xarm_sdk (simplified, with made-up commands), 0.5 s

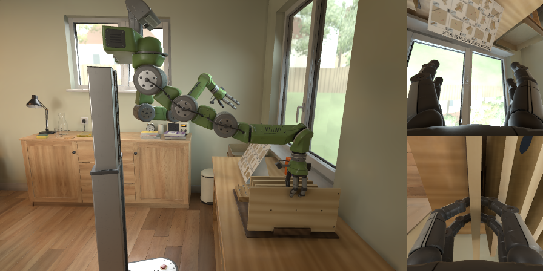R 657 -371 926, 0 0 -100, 26 97 0, 8, tips 18 -11 145, 18 13 146, -18 12 146, -18 -11 146. L 632 342 1243, 75 16 -64, -21 98 0, 126, tips 18 74 147, 18 -74 147, -18 -74 147, -18 74 147. Base. Camera 36 -1158 1362, 26 94 -20, 96 -26 1
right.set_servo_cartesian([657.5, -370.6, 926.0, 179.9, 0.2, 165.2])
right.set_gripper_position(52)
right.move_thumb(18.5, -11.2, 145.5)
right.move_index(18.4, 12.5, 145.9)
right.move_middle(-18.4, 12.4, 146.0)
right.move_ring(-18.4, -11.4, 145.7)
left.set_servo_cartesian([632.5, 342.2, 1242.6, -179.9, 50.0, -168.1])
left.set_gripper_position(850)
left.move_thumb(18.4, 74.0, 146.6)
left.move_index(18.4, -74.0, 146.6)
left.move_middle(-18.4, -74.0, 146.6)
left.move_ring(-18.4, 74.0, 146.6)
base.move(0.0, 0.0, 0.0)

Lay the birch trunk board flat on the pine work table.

right.set_servo_cartesian([656.5, -370.2, 1013.7, 179.9, 0.2, 165.2])
right.set_gripper_position(0)
right.move_thumb(18.4, 23.4, 121.4)
right.move_index(18.4, -35.0, 106.5)
right.move_middle(-18.4, -35.9, 106.6)
right.move_ring(-18.4, 35.5, 106.7)
left.set_servo_cartesian([631.7, 342.5, 1242.9, -179.8, 50.1, -168.0])
left.move_ring(-18.4, 74.1, 146.5)
base.move(-0.1, 0.0, 0.0)
